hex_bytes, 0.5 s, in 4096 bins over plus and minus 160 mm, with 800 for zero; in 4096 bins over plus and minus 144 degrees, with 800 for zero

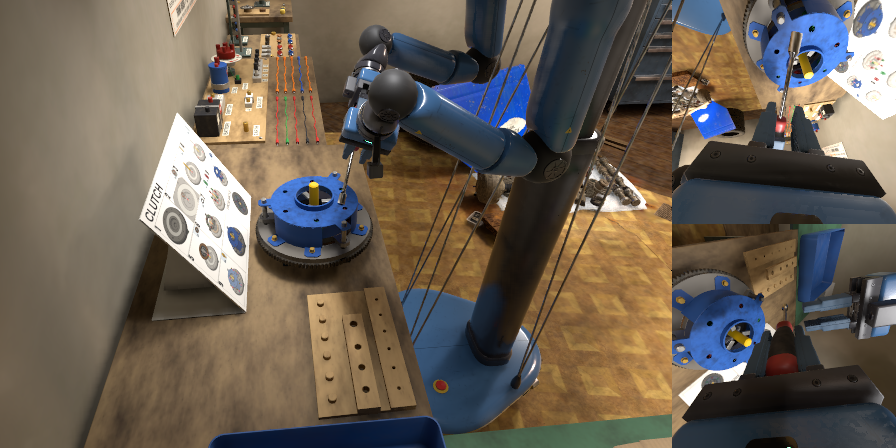R 51 445 872, -19 58 -79, 19 -77 -61, 30. L 45 449 787, -20 79 58, -96 -28 4, 24. Base. Camera 742, 1 63 78, 100 -1 0

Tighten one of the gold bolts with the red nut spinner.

800800800800800800FF5800800800800800800BE3482455800
